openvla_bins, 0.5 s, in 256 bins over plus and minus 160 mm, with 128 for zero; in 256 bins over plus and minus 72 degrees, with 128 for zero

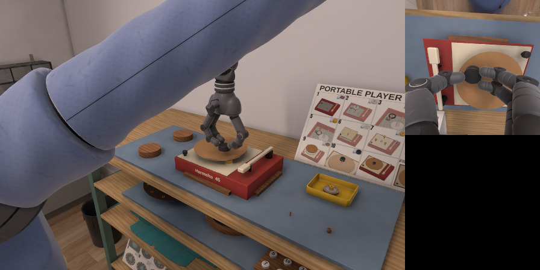R 70 33 899, 2 93 38, -75 -23 62, 26, tips 0 -26 159, 15 22 160, -15 22 160. Base. Camera 506, -3 -92 -39

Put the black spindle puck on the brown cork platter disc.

123 110 172 128 128 128 19 128 130 126 128 126 127 128 126 126 128 128 128
